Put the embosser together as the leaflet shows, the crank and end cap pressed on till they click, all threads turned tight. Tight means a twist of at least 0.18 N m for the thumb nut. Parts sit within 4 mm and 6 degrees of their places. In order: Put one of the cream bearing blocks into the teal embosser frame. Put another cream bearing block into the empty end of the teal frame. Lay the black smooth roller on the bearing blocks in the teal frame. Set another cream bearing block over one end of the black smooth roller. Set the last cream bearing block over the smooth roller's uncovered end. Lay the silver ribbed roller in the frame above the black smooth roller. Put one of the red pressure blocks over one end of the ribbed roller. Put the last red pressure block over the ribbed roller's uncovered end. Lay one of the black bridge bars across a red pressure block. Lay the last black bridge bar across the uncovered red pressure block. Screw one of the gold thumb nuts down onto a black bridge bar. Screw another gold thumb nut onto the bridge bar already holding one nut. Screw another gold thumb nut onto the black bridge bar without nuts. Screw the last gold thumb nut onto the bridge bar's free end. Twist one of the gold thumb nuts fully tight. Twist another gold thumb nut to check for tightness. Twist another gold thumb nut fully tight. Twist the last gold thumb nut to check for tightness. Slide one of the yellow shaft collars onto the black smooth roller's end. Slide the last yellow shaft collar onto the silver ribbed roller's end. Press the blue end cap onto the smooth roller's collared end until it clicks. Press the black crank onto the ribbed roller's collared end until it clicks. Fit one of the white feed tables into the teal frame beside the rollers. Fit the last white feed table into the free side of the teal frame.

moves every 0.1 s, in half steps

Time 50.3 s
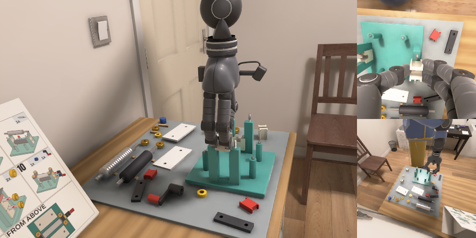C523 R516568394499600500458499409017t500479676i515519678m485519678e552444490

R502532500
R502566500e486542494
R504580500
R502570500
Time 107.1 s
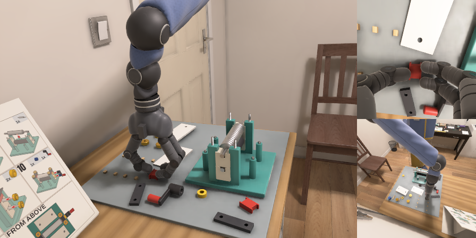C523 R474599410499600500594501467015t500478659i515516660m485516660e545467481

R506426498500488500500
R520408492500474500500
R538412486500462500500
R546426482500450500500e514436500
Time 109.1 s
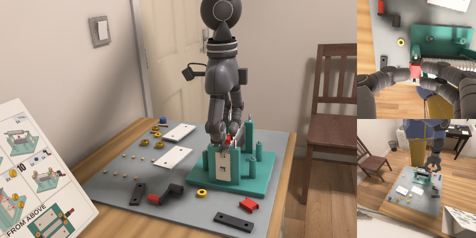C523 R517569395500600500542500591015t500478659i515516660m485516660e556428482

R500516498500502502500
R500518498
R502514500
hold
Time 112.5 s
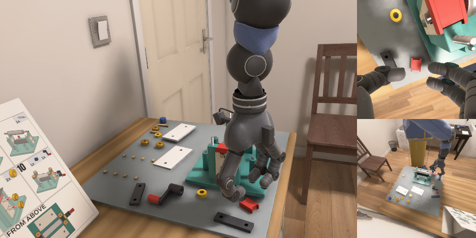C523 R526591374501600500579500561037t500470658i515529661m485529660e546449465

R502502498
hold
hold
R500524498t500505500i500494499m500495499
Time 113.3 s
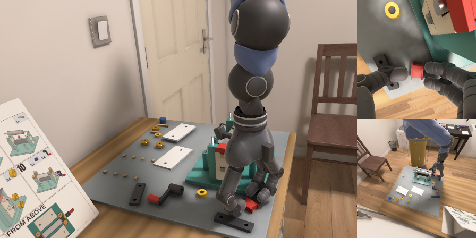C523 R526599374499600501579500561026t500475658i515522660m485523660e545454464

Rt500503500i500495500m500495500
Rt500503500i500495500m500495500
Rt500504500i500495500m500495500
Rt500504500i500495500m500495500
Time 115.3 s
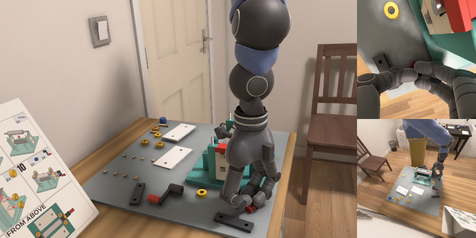C523 R526599374499600500579500561000t500491657i515505659m485506659e545454464

Ri500496498
Rt500503498i500498498m500498499
Rt500497500i500504500m500504501
Rt500486502i500514500m500514501
Rt500480503i500520501m500517501
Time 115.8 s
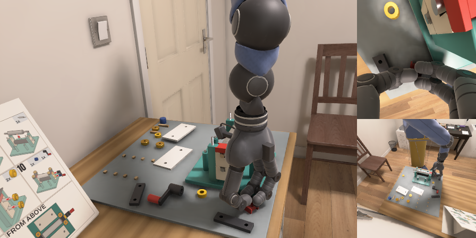C523 R526599374499600500579500561000t500488658i515509659m485510659e545454464

Rt500481503i500520501m500519501
Rt500487502m500513501
hold
Rt500498499i500503500
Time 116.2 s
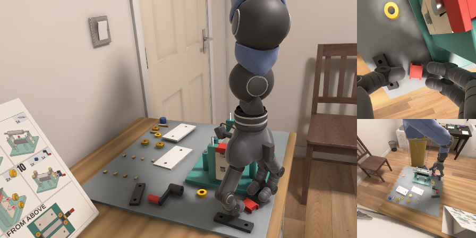C523 R526599374499600500579500561036t500469660i515527659m485528660e545454464

Rt500501499i500503501
hold
Rt500501499i500503501
hold
R502494498i500504502
R502472498
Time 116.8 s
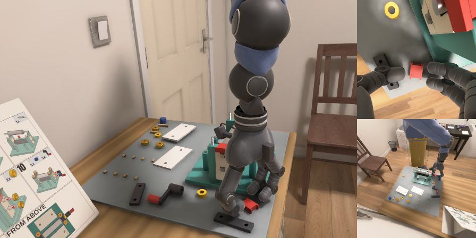C523 R526598374499600501579500561036t500469658i515528660m485529660e545454464

R502452498
R502462498i500500499
Ri500499499
Ri500498499
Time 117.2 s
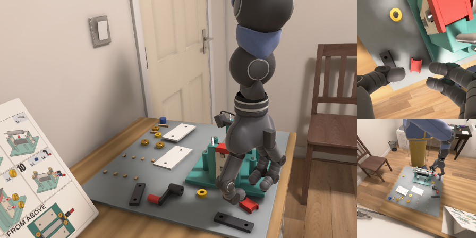C523 R526592374499600500579500561037t500469658i515530660m485529660e546450465

hold
hold
hold
R502522498500504500500t500505500i500495500m500495500e496516496
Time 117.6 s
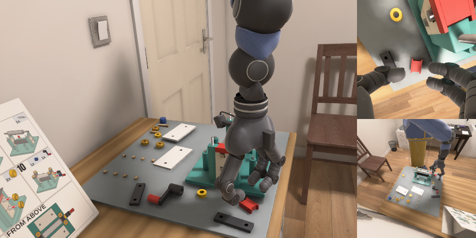C523 R526592374499600500579500561037t500469658i515529660m485529660e546450465

R500544498500508500500
R500534498500508500500i500495500m500495500
R500508496t500503500i500495500m500495500
Ri500495500m500495500
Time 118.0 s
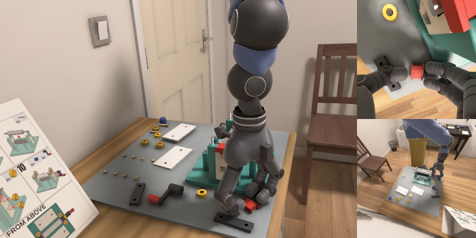C523 R525599374500600500582500557026t500474658i515523660m485523660e545454464

Rt500503500i500495500m500495500
Rt500503500i500495500m500495500
Rt500504500i500495500m500495500
Rt500504500i500495500m500495500
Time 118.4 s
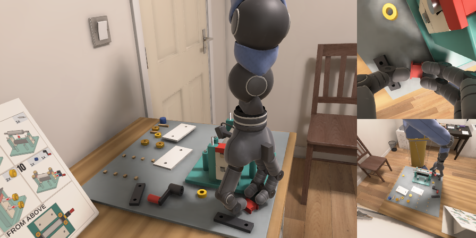C523 R525598374499600500582500557018t500477659i515518660m485518660e545454464

Rt500504500i500495500m500495500
Rt500504500i500495500m500495500
Rt500504500i500495500m500495500
Rt500504500i500495500m500495500
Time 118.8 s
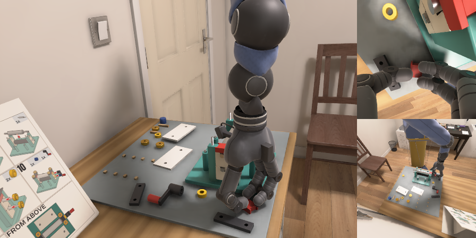C523 R525598374500600500582500557006t500483659i515511660m485511660e545454464

Rt500505500i500495500m500495500
Rt500505500m500497500
Rt500505500
Rt500505500
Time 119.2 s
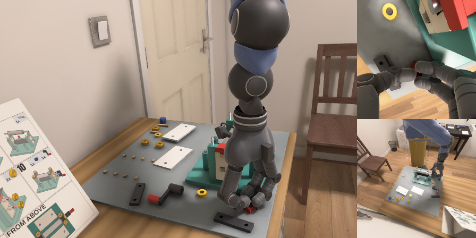C523 R525598374500600500582500557000t500488659i515507660m485507660e545454464

Rt500501499i500498499m500498499
Rt500503497i500497498m500496498
Rt500504497i500496498
Rt500504497i500496498m500496498
Rt500503498i500497498m500497498
Rt500497500i500504500m500504500
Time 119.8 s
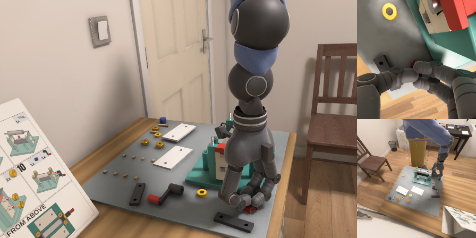C523 R525599374500600500582500557000t500492657i515504659m485504659e545454464

Rt500486503i500514501m500514501
Rt500480503i500521501m500520501
Rt500481502i500520501m500520501
Rt500487502
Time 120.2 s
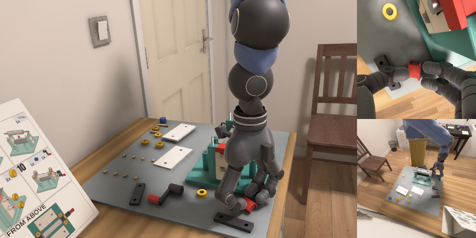C523 R525598374499600500582500557026t500474660i515523660m485522660e545454464

Rt500494500
Rt500499500m500503500
Rt500501498i500501500
Rt500501499
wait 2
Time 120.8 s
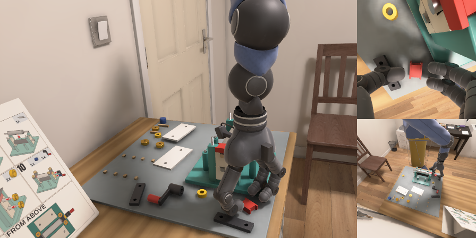C523 R525599374500600500582500557037t500469659i515528660m485529660e545454464

R502494500
R502474498
R502454498
R502462498
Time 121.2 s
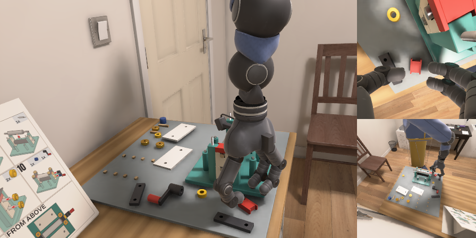C523 R525592374499600500582501557037t500469659i515529660m485529660e546451465

hold
hold
hold
hold
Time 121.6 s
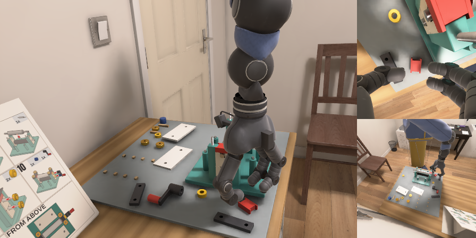C523 R525592374500600500582500557037t500469659i515529660m485529660e546450465

hold
R500522498t500505500i500495500m500495500
R498544498
R498536498t500505500i500495500m500495500
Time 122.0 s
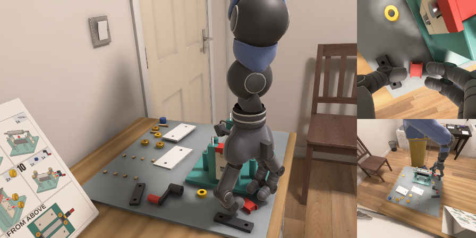C523 R525598374500600500582500557029t500473659i515525660m485525660e545454464

Rt500503500i500495500m500495500
Rt500502500i500495500m500495500
Rt500503500i500495500m500495500
Rt500503500i500495500m500495500
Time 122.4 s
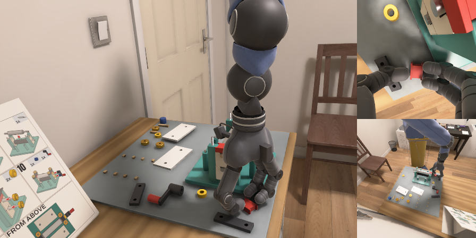C523 R525599374499600500582500557021t500476659i515520660m485520660e545455464

Rt500504500i500495500m500495500
Rt500504500i500495500m500495500
Rt500504500i500495500m500495500
Rt500499499i500495500m500500499
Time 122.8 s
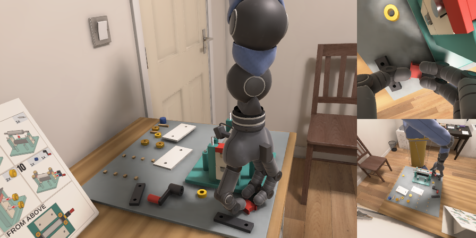C523 R525599374500600500582500557014t500479660i515514660m485517661e545455464

Ri500495500m500500499
Ri500495500
Rt500502500i500501500m500499500
Rt500505499i500500499m500497499
Rt500507498i500498498m500495498
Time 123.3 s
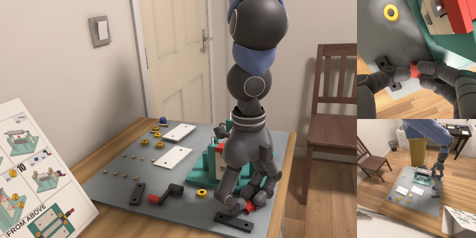C523 R525599374500600500582500557012t500479659i515510660m485517661e545455464

Rt500507497i500496498m500493497
R502492498
R502458498t500507496e506472506
R502418498i500498500m500491496e514444512
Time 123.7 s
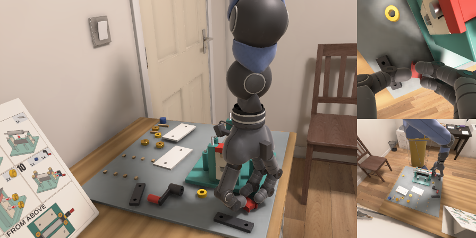C523 R525597374500600500582500557009t500480659i515507658m485518661e546452464

R502392498t500507497e520432516
R502388500500500500500e522434518
R502390510500494500500e526430526
R504400530500486500500e528434538
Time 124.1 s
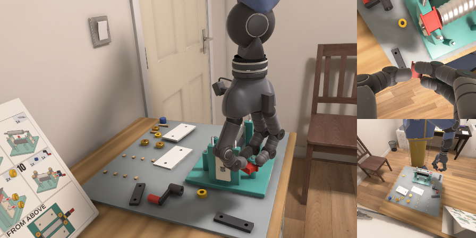C523 R525572375499600500581501558008t500481659i515505658m485518662e551436469

R508428562500476498500e530446562
R512456590500470498500
R514482604502472498500
R514494608502474500500
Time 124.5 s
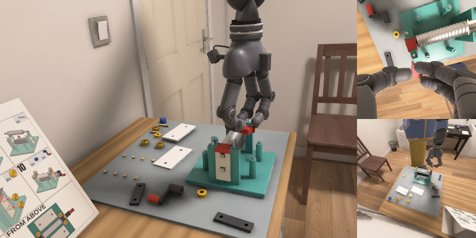C523 R527561393499600499568501573008t500481659i515505658m485518662e558426486

R516498606502476500500e530490592
R516498606500476498500e536490590
R516502606502472498500e538492588
R514510602502470500500t500506497m500490494e534502584
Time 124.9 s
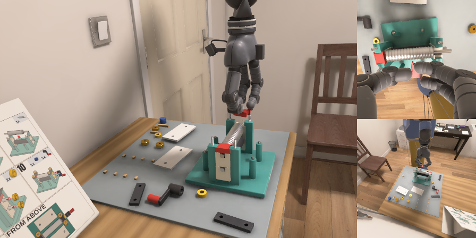C523 R530562417500600499552501585008t500481659i515505658m485518662e566424506

R510528578502478500500e518518562
R508544548502486498500e502526534
R504532520502492498500
R502508504
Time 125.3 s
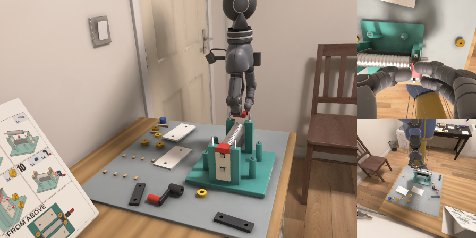C523 R532569429500600500541500591008t500481659i515505658m485518662e569427515

hold
hold
R500506496502502502500
R498516494504502502500
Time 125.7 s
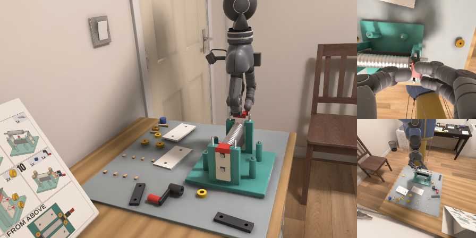C523 R532570429500600500542500591008t500481659i515505658m485518662e568427515

R500518494
R500512496
R502504498
Rt500506497i500499500m500494498
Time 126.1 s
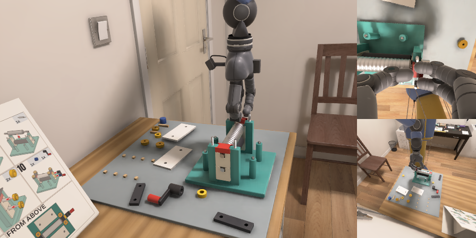C523 R531573428500600502542499591002t500483658i515505658m485510657e567429513

Ri500498500
Rt500506497m500499501
R504500500t500506497
R502506498i500497499m500499500
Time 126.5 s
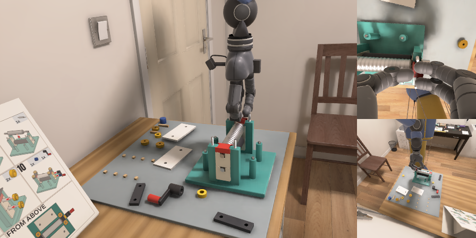C523 R531573428499600502542499591000t500484658i515505658m485508658e567429513

R502512496t500507497
Ri500497500m500499500
R502510498500500498500t500506498
hold
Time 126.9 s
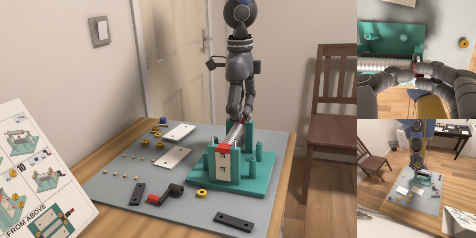C523 R531573428499600501543499590000t500485658i515506657m485508658e566430513

hold
R502508500t500503499i500498501
R502504500t500500499i500499500m500499500
R502502500t500498500i500501500m500502500
R502498498t500497500i500503500m500503500
R502494498t500496500i500505501m500505500
